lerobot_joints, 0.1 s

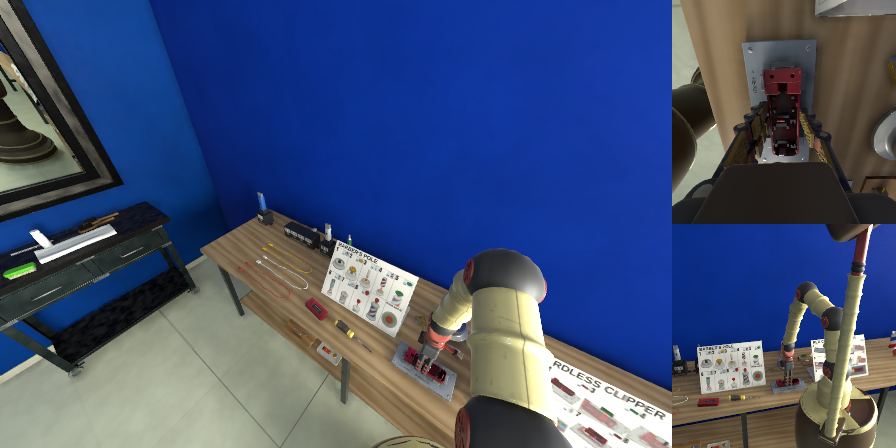R joints 31 15 50 97 -1 18 -77, 410 -230 47, -1 0 -100, 72 -69 -1, 49. Torso joints 306. Base. Camera 64 174 1014, 80 -13 -59, -16 -99 0
{"j1.pos": 31.1, "j2.pos": 15.1, "j3.pos": 50.5, "j4.pos": 97.1, "j5.pos": -0.9, "j6.pos": 17.5, "j7.pos": -76.7, "grip.pos": 37, "t1.pos": 306.3, "forward.pos": 0.0, "left.pos": 0.0, "turn_left.pos": 0.0}

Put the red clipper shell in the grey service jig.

{"j1.pos": 31.1, "j2.pos": 15.4, "j3.pos": 50.6, "j4.pos": 96.9, "j5.pos": -0.8, "j6.pos": 17.3, "j7.pos": -76.7, "grip.pos": 31, "t1.pos": 306.3, "forward.pos": 0.1, "left.pos": 0.1, "turn_left.pos": 0.0}
